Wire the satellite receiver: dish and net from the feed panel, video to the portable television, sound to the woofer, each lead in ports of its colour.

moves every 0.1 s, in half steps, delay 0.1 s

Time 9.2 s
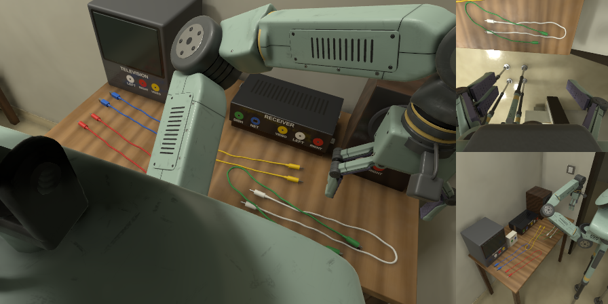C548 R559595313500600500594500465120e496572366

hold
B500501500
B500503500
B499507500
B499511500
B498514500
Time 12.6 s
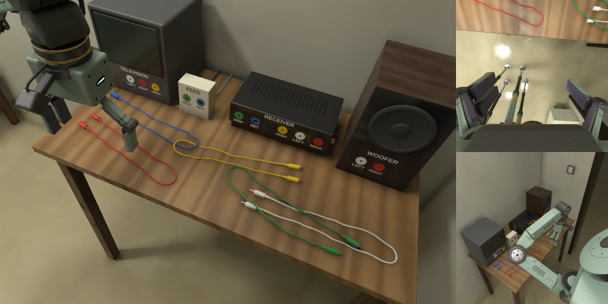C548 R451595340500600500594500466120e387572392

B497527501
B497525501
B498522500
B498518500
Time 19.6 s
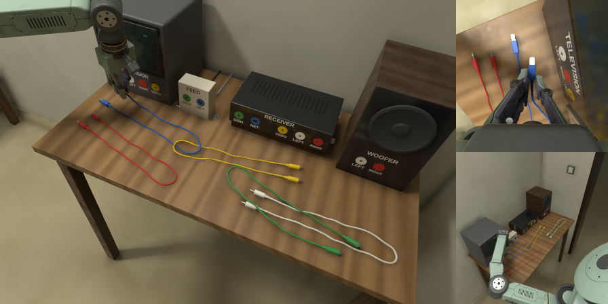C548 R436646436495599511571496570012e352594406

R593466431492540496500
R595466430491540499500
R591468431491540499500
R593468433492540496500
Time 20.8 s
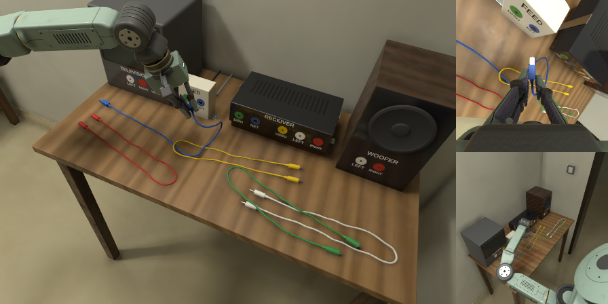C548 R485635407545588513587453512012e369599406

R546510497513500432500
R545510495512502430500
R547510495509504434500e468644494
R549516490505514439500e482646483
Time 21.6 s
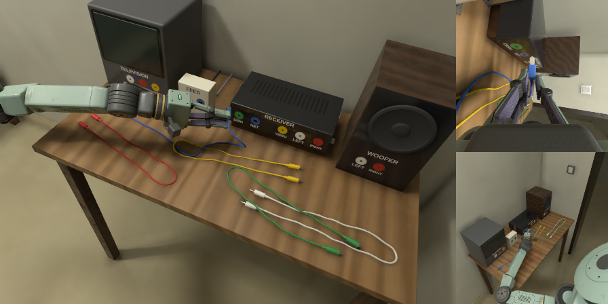C548 R507642403597522506522403498012e357638406

R544532500494536475500
R537528509494528481500
R533526510497518491500
R526524508499510496500
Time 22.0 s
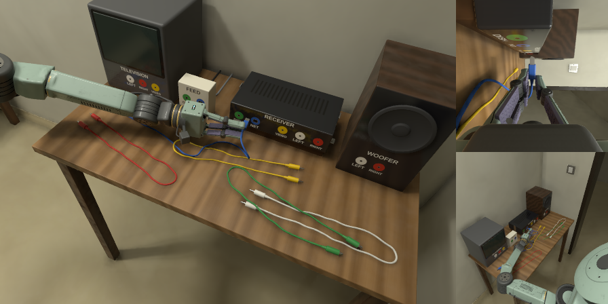C548 R516648402598503480503400499012e371618408

R516514505
R508508504500502500500
hold
R501502502
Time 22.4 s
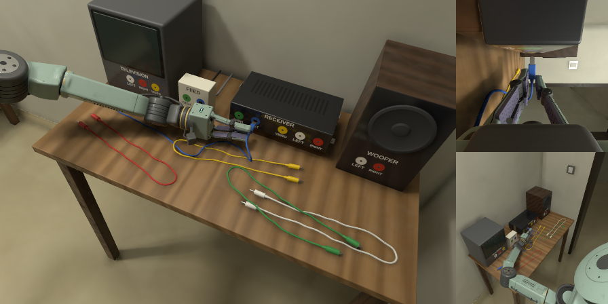C548 R520652404597501475501400499012e378618406

hold
hold
R501502504
R504502505
R504502507
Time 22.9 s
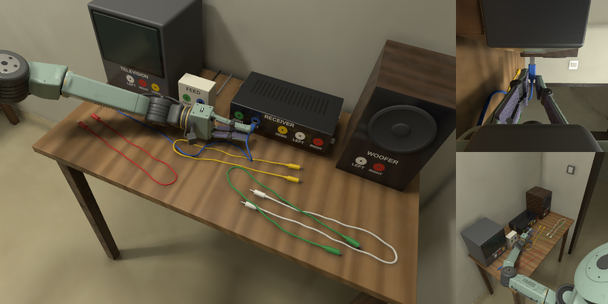C548 R521652404597501475501400499012e379618406

R503500509
R504500511
R504500511
R505500509
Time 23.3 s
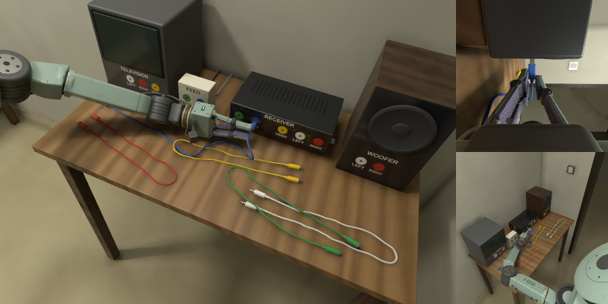C548 R521652406597501474501400499012e380617405

R505500509
hold
hold
hold
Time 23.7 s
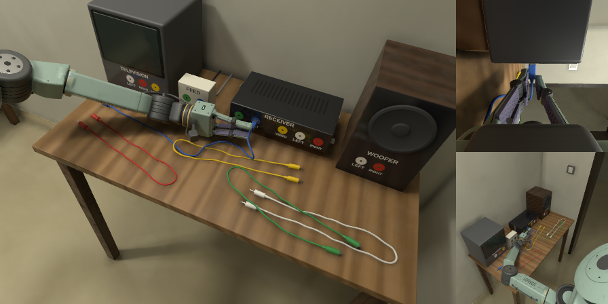C548 R522652407597501474501400500012e381617405

hold
R506500511500498500500
R508500516
R509500520500496500500
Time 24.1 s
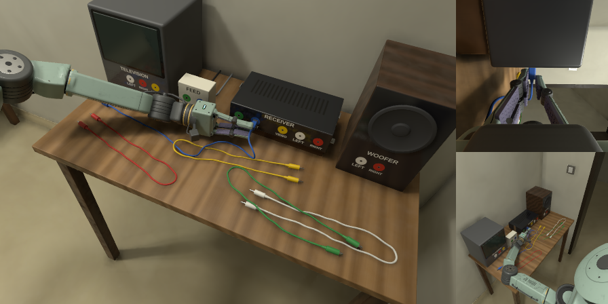C548 R522652407597501474501400500012e381617405

R508500525
R508500525
hold
hold
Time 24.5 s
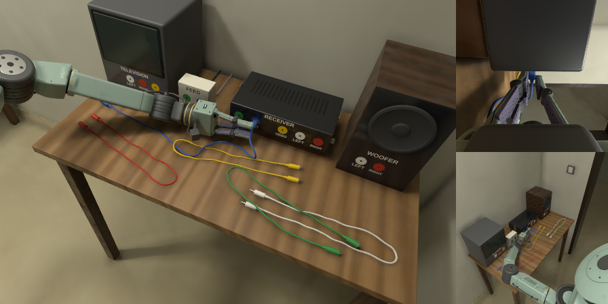C548 R522652407596501473501400500012e383617405

R505500526
R503500528
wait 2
R504500530
R503500533
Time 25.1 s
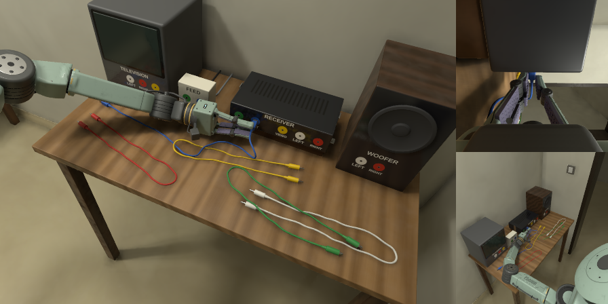C548 R522652407596501472501400500012e383616404

hold
R501500523502492499500
hold
hold
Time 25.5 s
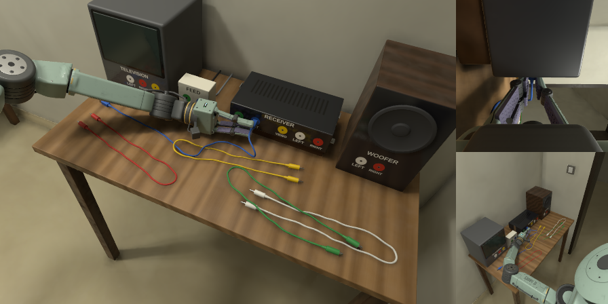C548 R523652409596501473501400499012e383616404

R504500524
R508500525500492500500
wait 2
R503500509
R499500498
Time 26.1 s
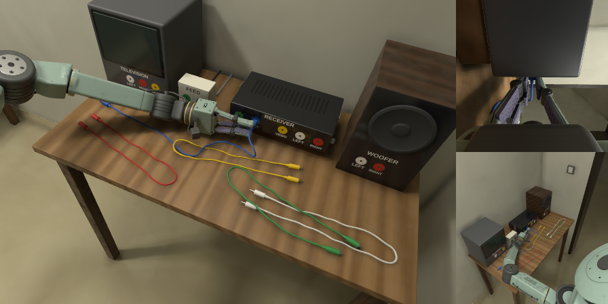C548 R523652409597501474501400500012e383617404

R499500496
hold
R497500499
hold
R497500499500500500512
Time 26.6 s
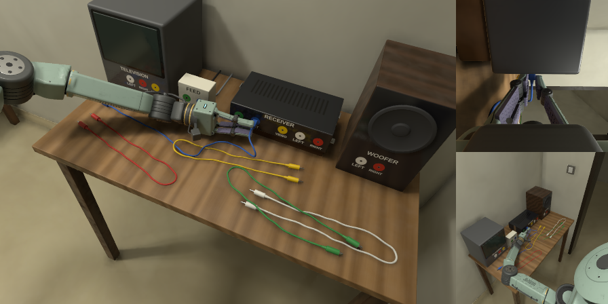C548 R523652409597501477501400500012e381618405

hold
R500500500
hold
R503502501
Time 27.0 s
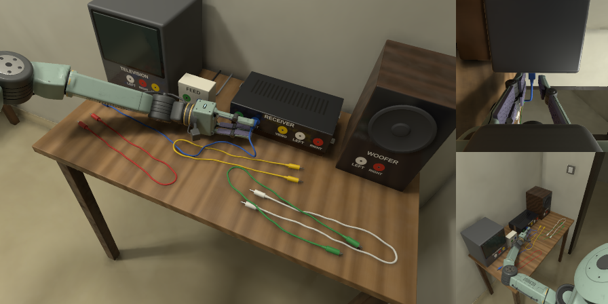C548 R523652409597501477501400500024e381618405

hold
hold
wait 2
R492500501
R481498500
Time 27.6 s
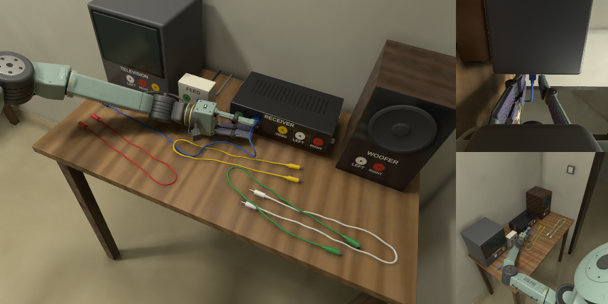C548 R523653409597501477501400500024e381618405

R466496501501498502500
R457494498501494504500
R455486498503484509500
R458478495504476513500
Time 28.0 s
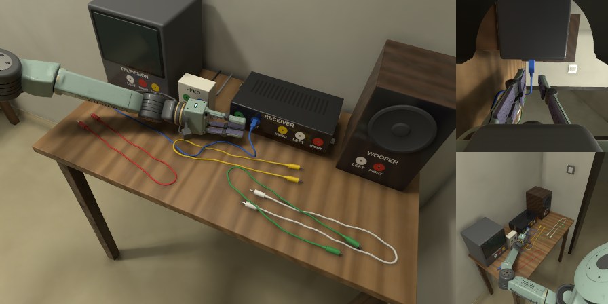C548 R515652409598503480503400499024e374617407

R463472489506474517500
R468472487504476518500e440634484
R470468493504472520500e470634472
R466464499504466524500
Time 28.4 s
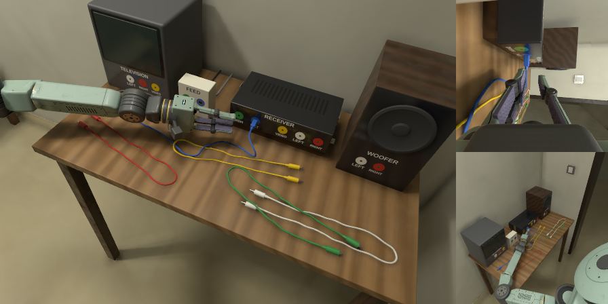C548 R508646406599516499516401497024e358634407

R460460501503462528500
R458466500500470536500
R458476500497480547500
R456486502493490559500e522372526
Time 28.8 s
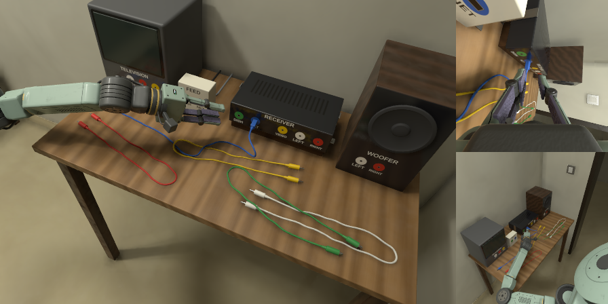C548 R499638407590537521537407502024e357643405

R454490501489496567500
R454492501485500568500
R452492501483500569500
R450490502481500570500
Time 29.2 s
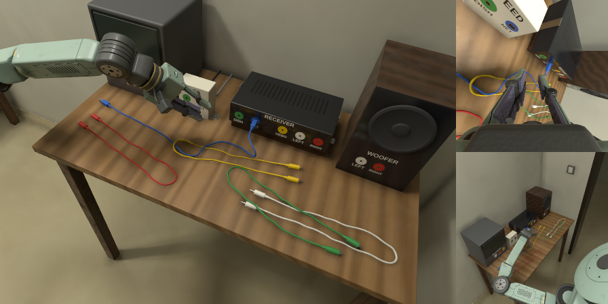C548 R489636407564575519575434510024e363617409

R452490501481498570500
R451488504479496568500
R448490507481492561500
R434494518485484549500
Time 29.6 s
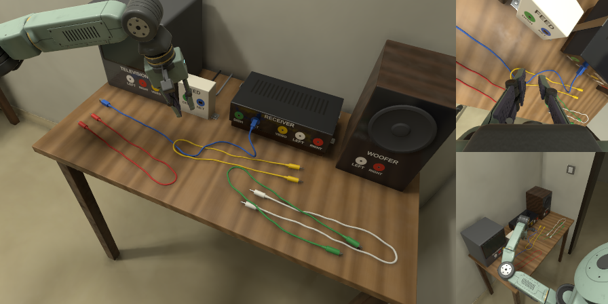C548 R479634408522597507596478517024e377600405

R422502533491474537500e495460491
R409512550501464521500e451468506
R400516561508456510500
R395520563509454508500
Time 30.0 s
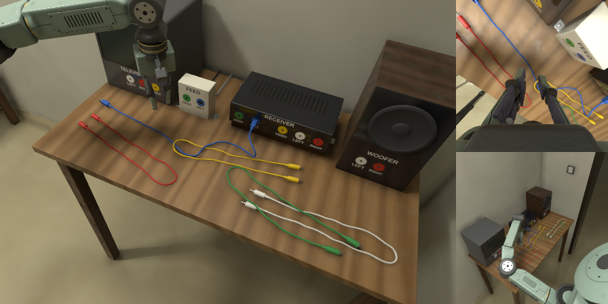C548 R461635415499600505593500537024e377593403

R398520562508456506500
R395520563509456508500
R397520562509456508500
R400522561507456508500
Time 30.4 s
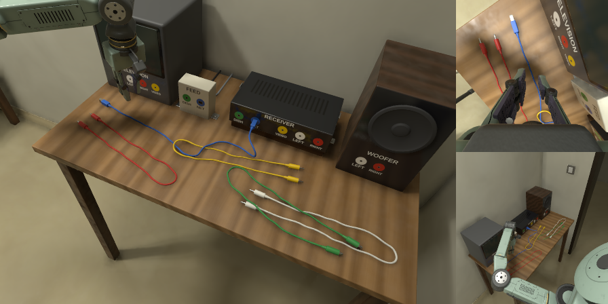C548 R439639429492599510576500565024e358592406

R410528553507462508500
R430540543504470507500
R454546526504482505500
R480540511501492504500
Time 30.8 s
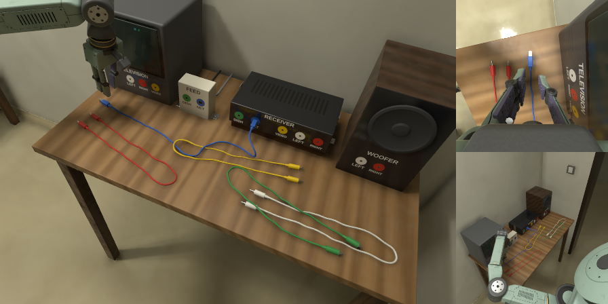C548 R422646439485598511557500582024e346593406

R493530504
R500516500
R502506499
hold
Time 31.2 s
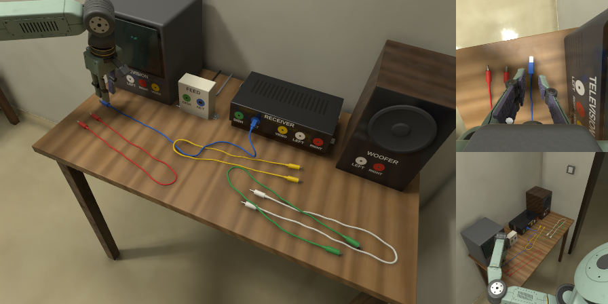C548 R421652440483598511555500583024e345595406

hold
hold
R497508499
R497516499500502500500
R496530499500504500500
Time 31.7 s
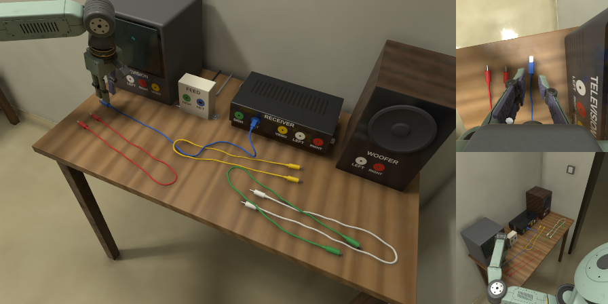C548 R421653440483598511556500583024e345596407

R496538499500504500500
R496538501
R500532500
R500522500
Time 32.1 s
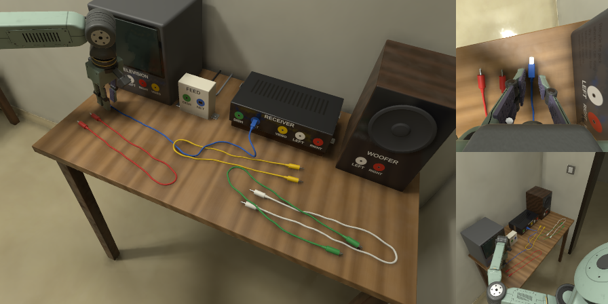C548 R420660440483598511557500582024e343599407

R500512500
R500506500
R500506500500502500476
hold
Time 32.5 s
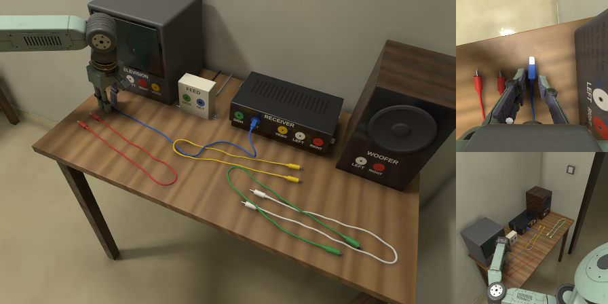C548 R420662440483598511557500582024e343600407

hold
hold
hold
hold
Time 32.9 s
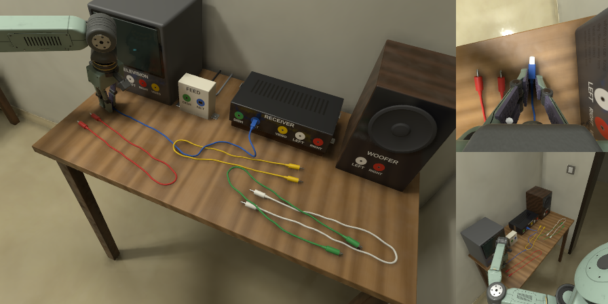C548 R420662439483598511558501581013e343600407

hold
hold
R501492502
R503478501
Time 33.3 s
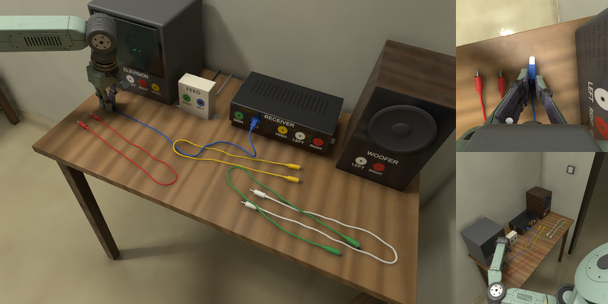C548 R420662439483598511558501581012e343600407

R506454498501502497500
R509436490499508496500
R523424475493520492500
R542420461490532489500
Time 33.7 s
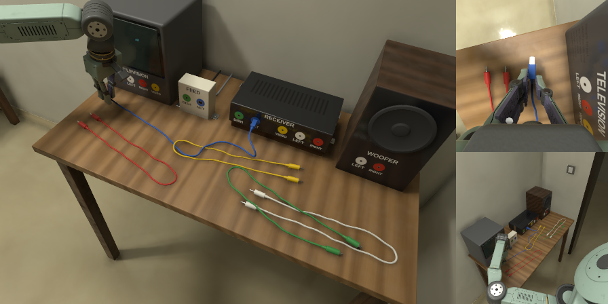C548 R421652438486598511561500579012e343596407

R555422450487542486500e516488499
R560428446490546482500e517496501
R559448457502540474500
R557468470516530465500
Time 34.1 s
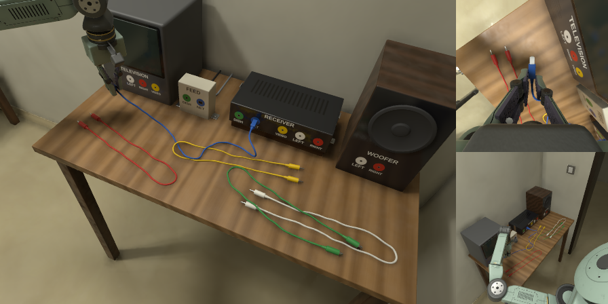C548 R433636428501600507582496557012e346593406

R552494487528518457500
R551508495538510449500
R550512498540506444500
R548510499539506440500
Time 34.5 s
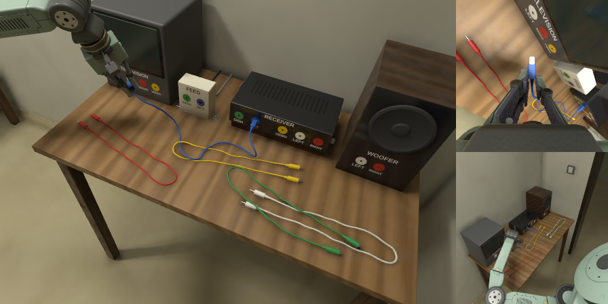C548 R444635425533591526581459542012e338597406

R548510499537504441500e441590495
R548510499536502439500
R550512498534504438500
R549512496528508440500
